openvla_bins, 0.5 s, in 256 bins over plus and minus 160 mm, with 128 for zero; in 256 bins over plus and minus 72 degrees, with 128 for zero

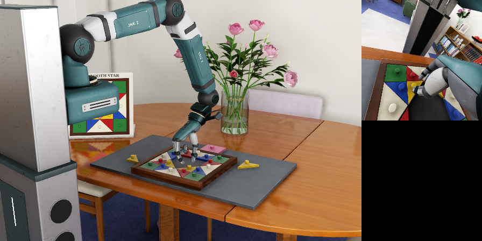R 21 138 1538, 10 99 8, -92 13 -37, 13, tips 15 25 124, 15 64 125, 6 44 70. Base. Camera 1338, -1 -96 -29

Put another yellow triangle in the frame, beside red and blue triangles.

45 101 176 126 98 118 30 128 131 128 128 129 128 128 128 130 128 128 128
